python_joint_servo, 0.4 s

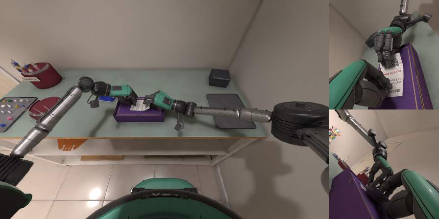R joints 70 31 -104 82 46 35 7, 508 89 864, 40 75 -53, -1 58 81, 8, tips 15 38 124, 23 62 125, 6 60 126, -10 42 58, -22 41 53. L joints 32 44 -27 93 91 -64 -55, 513 169 857, 9 -26 -96, -34 90 -27, 0, tips 15 -47 121, 25 -52 126, 4 -48 123, -10 -43 55, -22 -42 50. Torso joints 258. Base. Head 0 46. Camera 125 -1 1303, 61 0 -79, 0 -100 0
right.servo_j([1.230, 0.544, -1.817, 1.423, 0.805, 0.616, 0.116])
right.gripper.move(0.008)
right.move_thumb(0.015, 0.038, 0.124)
right.move_index(0.023, 0.062, 0.125)
right.move_middle(0.006, 0.060, 0.126)
right.move_ring(-0.010, 0.042, 0.058)
right.move_little(-0.022, 0.041, 0.053)
left.servo_j([0.557, 0.767, -0.466, 1.615, 1.591, -1.112, -0.966])
left.gripper.move(0.000)
left.move_thumb(0.015, -0.047, 0.121)
left.move_index(0.025, -0.052, 0.126)
left.move_middle(0.004, -0.048, 0.123)
left.move_ring(-0.010, -0.043, 0.055)
left.move_little(-0.022, -0.042, 0.050)
torso.move(0.258)
base.move(0.000, 0.000, 0.000)
head.move(0.001, 0.802)

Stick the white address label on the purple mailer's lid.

right.servo_j([1.232, 0.540, -1.819, 1.416, 0.804, 0.619, 0.123])
right.gripper.move(0.027)
right.move_thumb(0.016, 0.022, 0.124)
right.move_index(0.023, 0.064, 0.125)
right.move_middle(0.006, 0.065, 0.125)
right.move_ring(-0.010, 0.041, 0.064)
right.move_little(-0.022, 0.040, 0.058)
left.servo_j([0.559, 0.758, -0.476, 1.592, 1.585, -1.116, -0.976])
left.move_thumb(0.019, -0.078, 0.103)
left.move_index(0.019, -0.034, 0.117)
left.move_middle(0.004, -0.033, 0.115)
left.move_ring(-0.010, -0.043, 0.056)
left.move_little(-0.022, -0.041, 0.051)
head.move(0.001, 0.801)
